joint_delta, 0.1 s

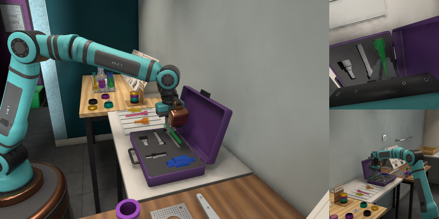R joints 50 20 83 3 72 63, 593 -616 68, 8 -3 -100, 91 -40 9, 12. Camera 43 -1137 452, 65 67 -37, 72 -69 4

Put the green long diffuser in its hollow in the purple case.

R500502513500486500496
